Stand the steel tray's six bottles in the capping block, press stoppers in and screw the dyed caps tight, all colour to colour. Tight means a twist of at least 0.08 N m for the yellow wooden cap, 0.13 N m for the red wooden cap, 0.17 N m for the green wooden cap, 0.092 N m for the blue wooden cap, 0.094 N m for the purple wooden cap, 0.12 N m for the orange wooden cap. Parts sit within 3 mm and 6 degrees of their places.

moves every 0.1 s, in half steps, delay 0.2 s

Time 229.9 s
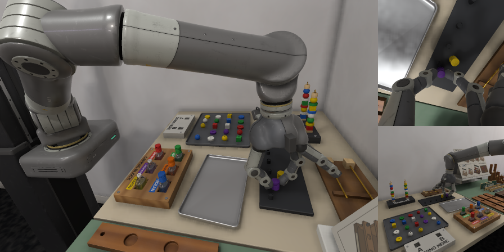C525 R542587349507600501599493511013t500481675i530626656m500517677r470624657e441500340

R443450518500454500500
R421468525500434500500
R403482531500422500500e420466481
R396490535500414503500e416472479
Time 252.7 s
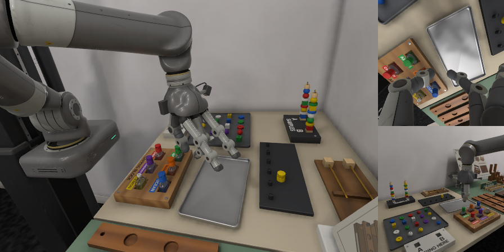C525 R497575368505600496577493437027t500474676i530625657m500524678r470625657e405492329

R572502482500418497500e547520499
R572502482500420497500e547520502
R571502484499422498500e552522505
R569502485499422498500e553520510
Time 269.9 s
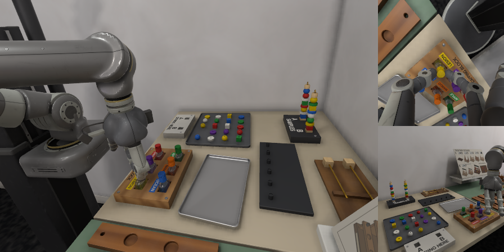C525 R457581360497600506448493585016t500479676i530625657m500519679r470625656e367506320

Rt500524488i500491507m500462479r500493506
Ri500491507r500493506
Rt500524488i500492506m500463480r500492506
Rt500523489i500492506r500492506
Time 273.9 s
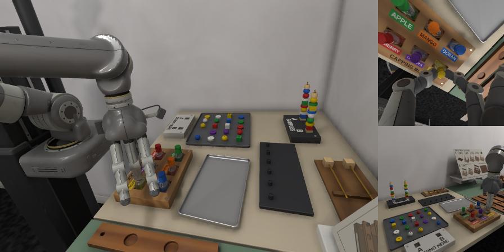C525 R456582360501600493516493402012t500481675i530625656m500517677r470626656e367498325

R502506499502558499500e506498501
R502506499500554500500
R502506499500552500500
R502506499500550500500e506500501
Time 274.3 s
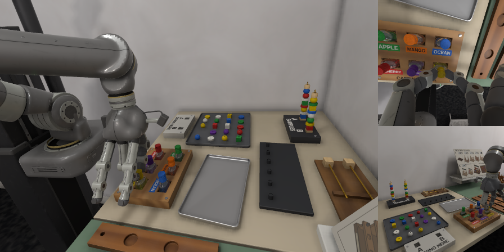C525 R457582360498600493470493405012t500481675i530625656m500517677r470626656e370496325

R500506500500548500500
R502506499500542500500
R502506499500536500500
R500506500500528500500
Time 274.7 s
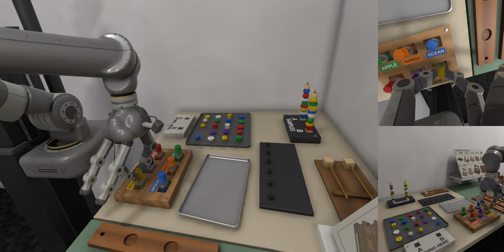C525 R457582361496600494439492421012t500481675i530625656m500517678r470626656e371495326

hold
R500506497500500500500
R500504497502484499500
R500502497500470500500e495506496
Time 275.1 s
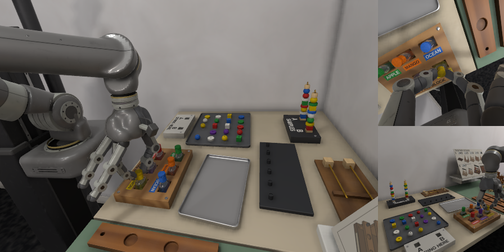C525 R457582361495600494430492429012t500482675i530625656m500517677r470626656e371495326

R502502499500466500500
R501504502500468500500
R500502500500482500500
hold
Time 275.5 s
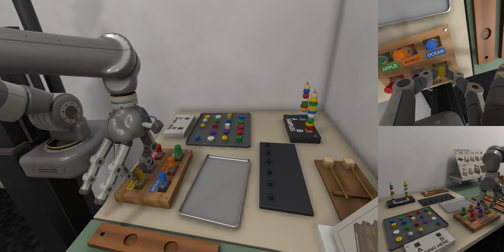C525 R457582361496600494448493415012t500482675i530625656m500517677r470626656e370496326

hold
hold
R498504501
hold
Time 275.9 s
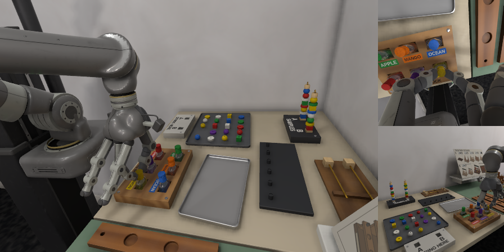C525 R457582360496600493450493414012t500482675i530625656m500517678r470626656e370496326

R497506502
R497506502
hold
hold
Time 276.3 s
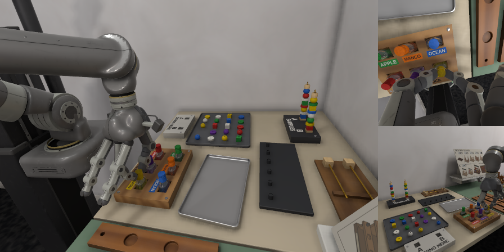C525 R456582361497600493450493414012t500482675i530626656m500517677r470626656e370496326

Rt500517492i500502498m500471486
R500502500t500506498i500501499m500490497
Rt500499500i500501500m500501500
R500500500t500498500m500502500
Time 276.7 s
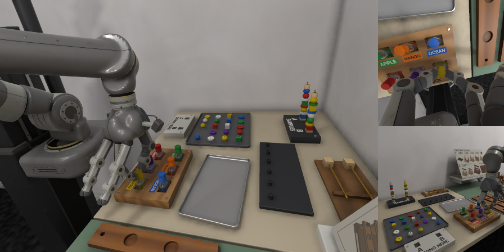C525 R456582361496600493450493414012t500481675i530625656m500517678r470626656e370496326

Rt500497500m500502500
R500500500t500496500i500501499m500503500
R500500500m500503499
R500498500m500502499
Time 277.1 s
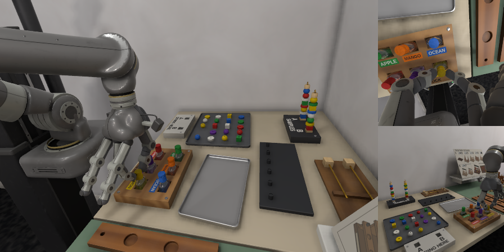C525 R456581361496600494450493414019t500478675i530625656m500521678r470626656e370496326

R500492500500496500500t500498500i500499501m500502500r500500501
R500486500500488500500
R500480500500464500500t500498501r500499501
R502478499500438500500m500501500
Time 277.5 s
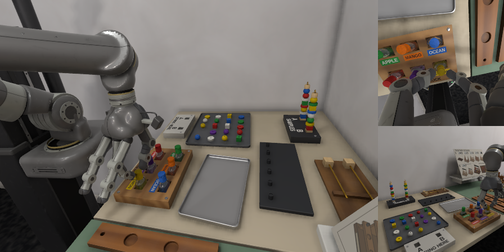C525 R456579361497600493453493412024t500476675i530625656m500523678r470626656e369495327

R502484499500422500500r500499501e486506498
R502488499500414500500e485512494
R500492497500416500500e486514495
R500494497500424500500
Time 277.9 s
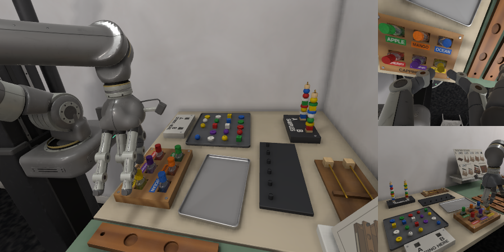C525 R457575361501600493507493401026t500474676i530625656m500524678r470625656e366496326

R502496499501444502500
R500498500500466500500
R500500500500484500500
hold
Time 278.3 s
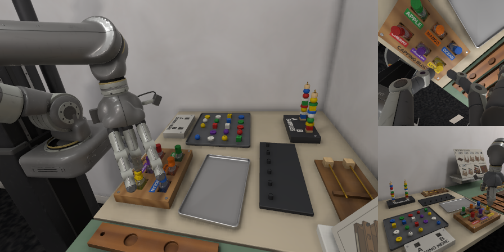C525 R457573360504600494549493413027t500474676i530625656m500524678r470625657e363498326

hold
hold
R498510501
R500520500
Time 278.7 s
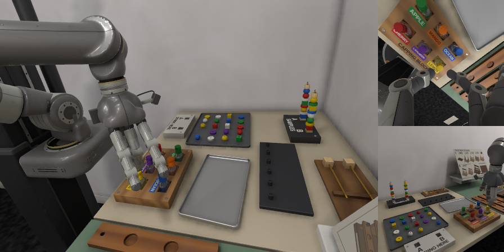C525 R457573360504600494551493414027t500474676i530625656m500524678r470625657e363498326

R500528500
R500534500
R500530500
R500522500
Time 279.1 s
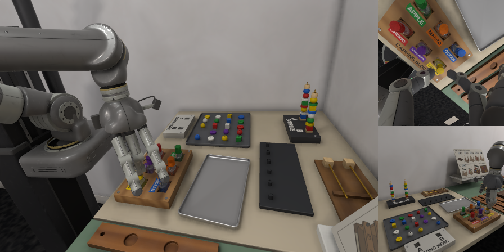C525 R457579360504600494551493414027t500474676i530625656m500524678r470625657e364499325

R500512500
hold
R500502500
hold
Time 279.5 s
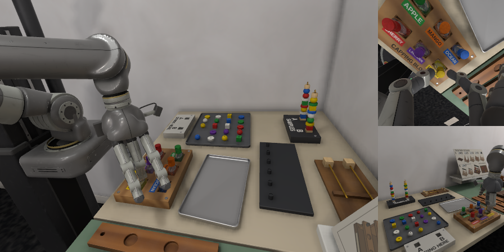C525 R457581360504600494551493414027t500474676i530625656m500524678r470625657e365500324

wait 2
R500500500
hold
R500500500
R500502500498496501500e502502499
R500504500498490501500
R500506500500492500500
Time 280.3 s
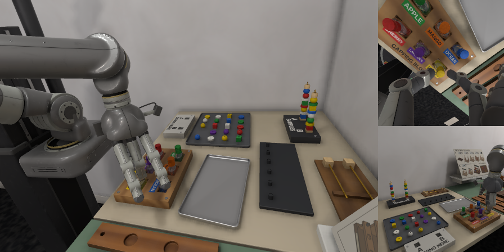C525 R456581360504600494551493414027t500474676i530625656m500524678r470625657e365500324

hold
R500502500
hold
Rt500505500m500496500
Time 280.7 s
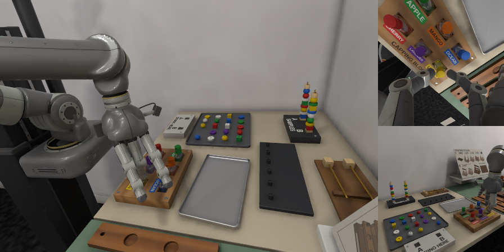C525 R457581360504600494555493417027t500474676i530625656m500524678r470625657e365501324

Rm500495500
Rt500505500
Rt500505500m500495500
Rt500502500m500495500
Rt500505498i500498502m500493497r500499501
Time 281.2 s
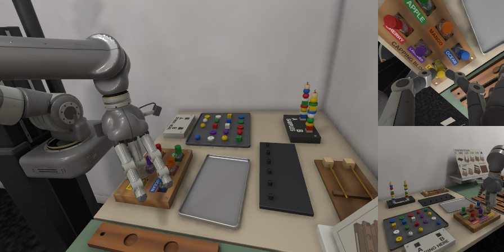C525 R457581360504600494555493417018t500479676i530625656m500520678r470625657e365501324

Rt500514494i500494505m500479491r500495504
Rt500523489i500493506m500467482r500493506
Rt500525488i500492506m500464481r500493506
Ri500492506m500464481r500492506
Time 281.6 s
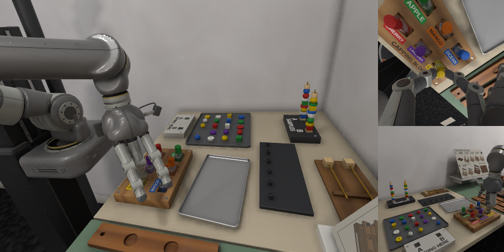C525 R457581360504600494555493417014t500480675i530621660m500517677r470621660e365501324

Ri500492506r500492506
Ri500492505r500492506
Ri500492505r500492505
Ri500508494r500509493
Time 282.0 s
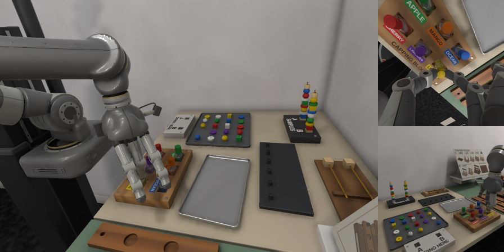C525 R457581360504600494555493417013t500481675i530612667m500517677r470612667e365501324

Ri500513491
Ri500513490r500513490
Ri500509492r500510492
Ri500506495
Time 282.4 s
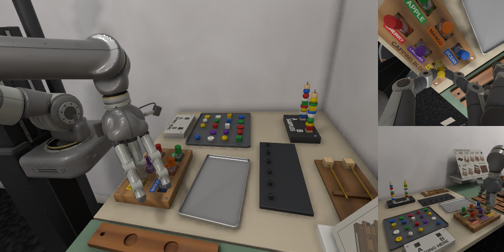C525 R457581360504600494555493417013t500481675i530620661m500517677r470620661e365501324

Ri500504497
hold
hold
hold
hold
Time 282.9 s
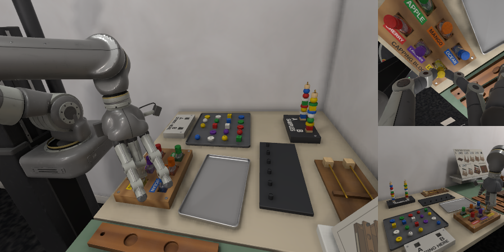C525 R457581360504600494555493417013t500481675i530626656m500517677r470626656e365501324

R500502500500514500500
R498504501500530500500
R500506503500538500500
R501506502500540500500
R500506500500540500500e507496500
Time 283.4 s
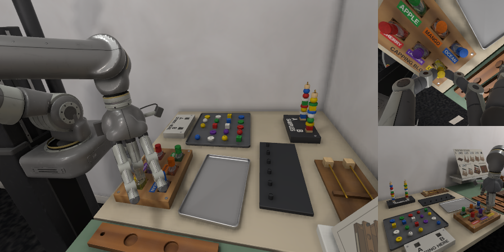C525 R456582360503600493538493408013t500481675i530626656m500517677r470626656e366500324

R500506500500538500500
R500506500500534500500
R500506500500526500500
R500506500500514500500
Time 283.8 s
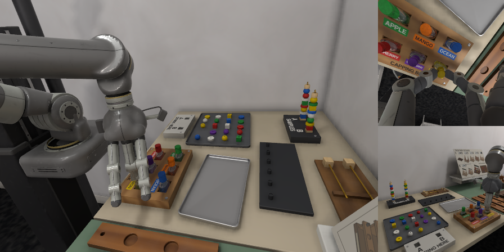C525 R456582360501600493511493401012t500481675i530626656m500517677r470626656e367499324

R503504500500502500500
R503504500500486500500
R502502499500474500500
R502502499500466500500e493508498
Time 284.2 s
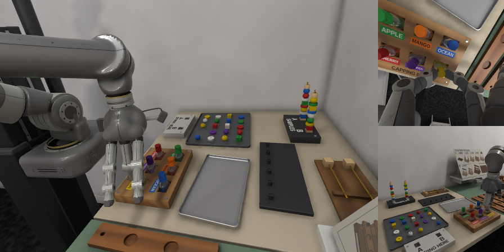C525 R456582360500600493509493401012t500482675i530626656m500517677r470626656e367499324

R501502502500468500500
R500500500500480500500
R500502500
hold
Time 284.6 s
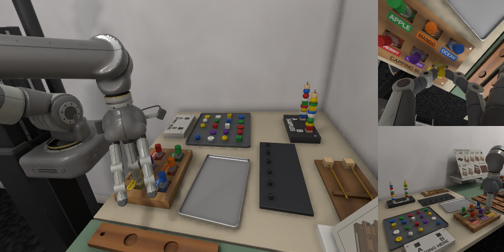C525 R456582360502600493530493405012t500482675i530626656m500517677r470626656e366500324

hold
R500500500t500517492m500472487
Rt500506498m500490497
R500500500t500499500m500501500
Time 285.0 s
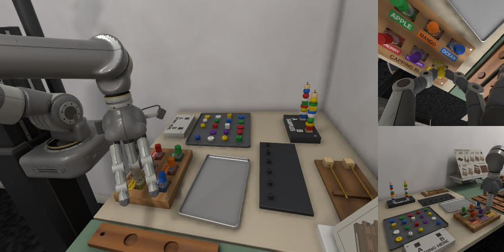C525 R456582360502600493530493405012t500482675i530626656m500517677r470626656e366500324

R500500500t500498500m500502500
R500498500t500497500m500502499
R500498500t500496500m500503499
R500492500t500486500m500512500r500499500
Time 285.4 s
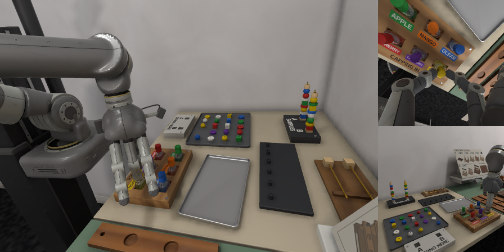C525 R456581360502600493530493405018t500479675i530626656m500520678r470626656e366500324

R501480502t500486500i500499501m500513500r500499501
R508452504t500489501m500510501
R515426506503500500500
R524410509e515468519
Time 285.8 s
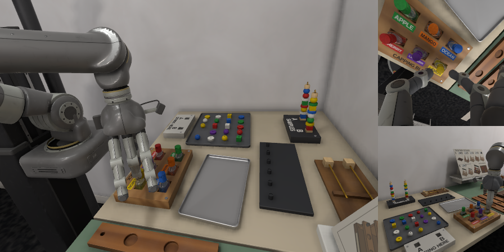C525 R457575361502600493530493405042t500467675i530625657m500532678r470625656e366497326

R531402511504500502500e526462521
R534406514504500502500e531460524
R529418515504500502500
R520442510
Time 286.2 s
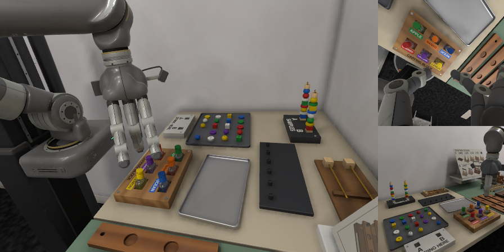C525 R463554363502600496530495405045t500465676i530625657m500533678r470625657e370490330

R512466506
R507488502
R503498500
hold
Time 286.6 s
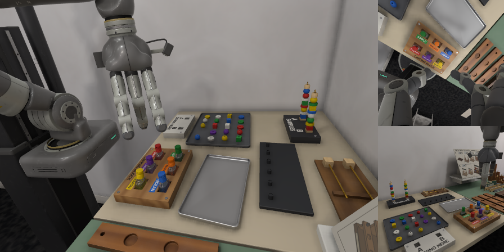C525 R466545365501600497530496405045t500465676i530625657m500533678r470625657e373485334

hold
R496512498500490500500t500505500m500496500
R492524496500478500500t500504499i500499501m500494499r500499501
R485540494499462498500t500512497i500495504m500482495r500496504
R481556492499444498500t500503499i500499500m500496499r500499500
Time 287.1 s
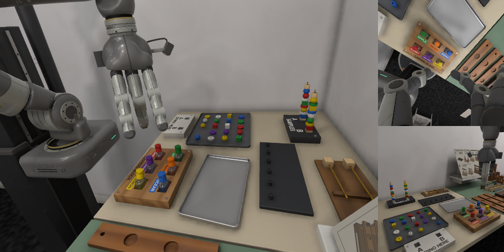C525 R466546364501600497535496406042t500467676i530625657m500531678r470625657e372487333

R474574489497426500500t500511497i500496503m500485495r500498502e474548467
R472584486498416497500t500498502i500503497m500507503r500503497e468558464
R473576488498422497500i500503498e465554471
R476562491499436498500t500495502r500504496
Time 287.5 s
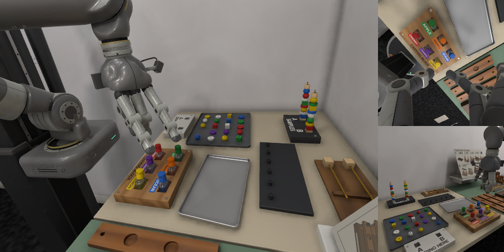C525 R461560362504600496574495433021t500475674i530621659m500519675r470621661e366497326

R485546494499456498500m500504501r500504496
R492528496499474498500
R496514498500488500500
hold
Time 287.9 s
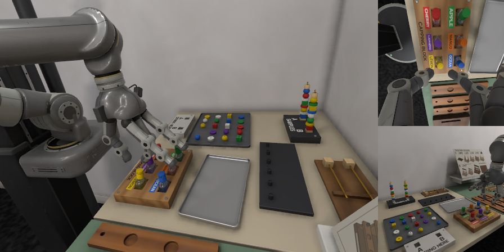C525 R457572360507600498595493470033t500471676i530625657m500527678r470622660e361504322

hold
R500500500500500500500
hold
hold
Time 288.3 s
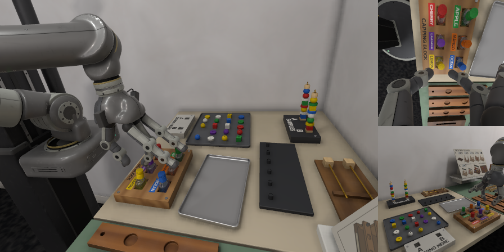C525 R457572360507600498596493474034t500471676i530625657m500527678r470622660e361505322

R501512502
R504520502
R507530502
R506536501
